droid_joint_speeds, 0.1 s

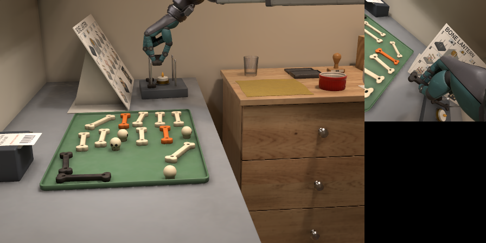R joints 12 87 139 25 -58 -44, 751 -69 160, 1 1 -100, 92 40 1, 9, tips 15 36 121, 23 60 122, 6 60 123, -8 29 65, -17 31 56. Torso joints 709. Base. Camera 110 1231 431, 38 -87 -31, -92 -39 -2

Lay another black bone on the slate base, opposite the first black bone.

[0.42, 0.04, 0.149, 0.24, -0.40, -0.56, 1.00, 0.000, 0.000, 0.000, 0.000, 0.000, 0.000, 0.000, 0.000, 0.000, 0.000, 0.000, 0.000, 0.000, 0.000, 0.000, 0.000, 0.000, 0.000, 0.00]
